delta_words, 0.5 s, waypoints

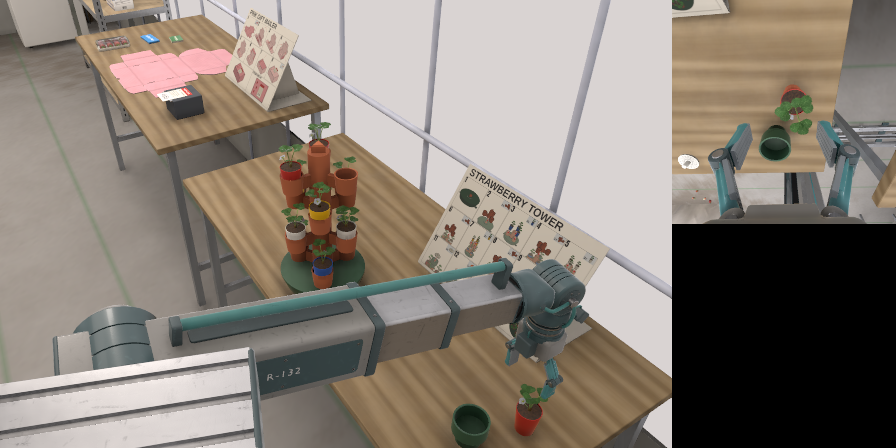R 351 882 710, 0 100 1, 52 1 -86, 78. Base. Camera 1729, -1 59 81, 100 2 0

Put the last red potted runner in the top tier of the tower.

R right 13 down 10 near 13 cw 1 B500500500
